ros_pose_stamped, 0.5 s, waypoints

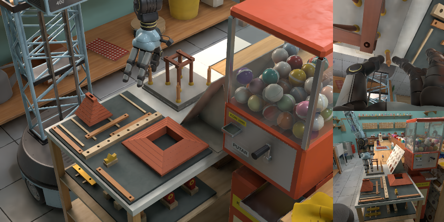R 580 50 940, 3 -6 -100, 23 -97 6, 19, tips 0 -23 175, 30 103 172, 0 20 178, -30 110 169. Camera 1872 -1013 2041, -59 52 -62, 68 74 -2
pose: {position: {x: 0.5799, y: 0.0499, z: 0.9397}, orientation: {x: 0.993, y: 0.114, z: 0.013, w: 0.030}}
gripper: {position: 0.0195}
thumb: {thumb_x: 0.0000, thumb_y: -0.0231, thumb_z: 0.1753}
index: {index_x: 0.0303, index_y: 0.1030, index_z: 0.1718}
middle: {middle_x: 0.0000, middle_y: 0.0197, middle_z: 0.1776}
ring: {ring_x: -0.0303, ring_y: 0.1096, ring_z: 0.1690}

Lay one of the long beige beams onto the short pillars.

pose: {position: {x: 0.5813, y: 0.0463, z: 0.9802}, orientation: {x: 0.993, y: 0.114, z: 0.013, w: 0.030}}
gripper: {position: 0.0583}
thumb: {thumb_x: 0.0000, thumb_y: -0.0431, thumb_z: 0.1754}
index: {index_x: 0.0303, index_y: 0.1239, index_z: 0.1577}
middle: {middle_x: 0.0000, middle_y: 0.0409, middle_z: 0.1776}
ring: {ring_x: -0.0303, ring_y: 0.1241, ring_z: 0.1574}
